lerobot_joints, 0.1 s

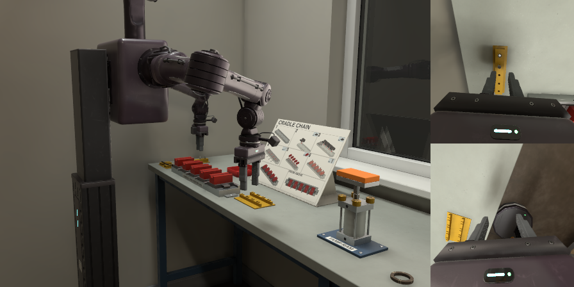R joints 102 98 -118 131 -79 -12 7, 283 -369 130, 0 0 -100, -90 -43 0, 59. L joints 85 51 -109 53 -70 11 -89, 545 477 80, -1 0 -100, -6 -100 0, 26. Torso joints 783. Base. Camera -405 -1378 471, 48 86 -17, 87 -49 0
{"right_j1.pos": 102.3, "right_j2.pos": 98.2, "right_j3.pos": -117.9, "right_j4.pos": 131.4, "right_j5.pos": -79.2, "right_j6.pos": -11.8, "right_j7.pos": 7.1, "right_grip.pos": 54, "left_j1.pos": 84.9, "left_j2.pos": 50.8, "left_j3.pos": -109.3, "left_j4.pos": 52.9, "left_j5.pos": -69.5, "left_j6.pos": 11.2, "left_j7.pos": -88.6, "left_grip.pos": 23, "t1.pos": 783.4, "forward.pos": 0.0, "left.pos": 0.0, "turn_left.pos": 0.0}

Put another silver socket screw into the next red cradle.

{"right_j1.pos": 102.3, "right_j2.pos": 98.3, "right_j3.pos": -117.9, "right_j4.pos": 131.4, "right_j5.pos": -79.2, "right_j6.pos": -11.8, "right_j7.pos": 7.0, "right_grip.pos": 54, "left_j1.pos": 82.4, "left_j2.pos": 48.5, "left_j3.pos": -109.4, "left_j4.pos": 47.7, "left_j5.pos": -67.6, "left_j6.pos": 12.6, "left_j7.pos": -88.3, "left_grip.pos": 23, "t1.pos": 783.5, "forward.pos": 0.0, "left.pos": 0.0, "turn_left.pos": 0.0}
